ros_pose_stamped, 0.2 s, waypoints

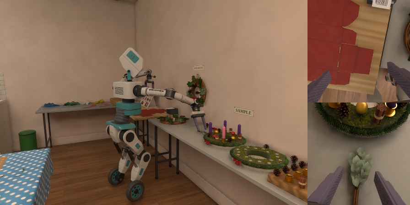R 366 -705 43, -15 -48 -87, -95 30 0, 71. L 484 194 316, 0 0 -100, 0 -100 0, 128. Base. Camera -1055 -1729 535, 63 76 -14, 77 -64 -2
right_pose: {position: {x: 0.3663, y: -0.7051, z: 0.0430}, orientation: {x: 0.571, y: -0.779, z: 0.153, w: 0.209}}
right_gripper: {position: 0.0707}
left_pose: {position: {x: 0.4837, y: 0.1940, z: 0.3165}, orientation: {x: 1.000, y: 0.000, z: 0.000, w: 0.000}}
left_gripper: {position: 0.1280}
base: {forward: 0.0000, left: 0.0000, turn_left: 0.000}

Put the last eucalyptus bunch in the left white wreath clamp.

right_pose: {position: {x: 0.3609, y: -0.7249, z: 0.0251}, orientation: {x: 0.574, y: -0.777, z: 0.154, w: 0.208}}
left_pose: {position: {x: 0.4837, y: 0.1941, z: 0.3164}, orientation: {x: 1.000, y: 0.000, z: 0.000, w: 0.000}}
base: {forward: -0.0001, left: 0.0000, turn_left: 0.000}
